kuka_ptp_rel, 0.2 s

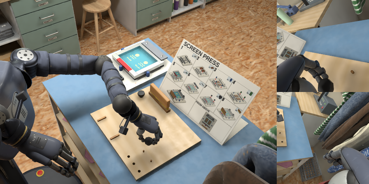R joints 121 59 -67 132 -80 105 -106, 362 -201 1199, 0 0 -100, 100 0 0, 96, tips 15 -12 123, 21 106 124, 4 106 125, -13 107 122, -28 104 102. L joints 70 29 -69 100 40 -87 65, 601 91 934, 0 -1 -100, -100 -4 0, 28, tips 15 -25 124, 24 -69 125, 6 -69 125, -10 -40 58, -21 -40 53. Torso joints 663. Base. Camera 659 -585 1933, -10 68 -72, 99 15 0

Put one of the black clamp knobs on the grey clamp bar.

R: PTP_REL {A1 0.05, A2 0.07, A3 0.05, A4 -0.11, A5 0.07, A6 0.04, A7 -0.14}
L: PTP_REL {A1 1.41, A2 6.83, A3 0.70, A4 4.22, A5 2.87, A6 -0.61, A7 0.50}
L: GRIP(13.9)
SET_torso({t1 -0.8})
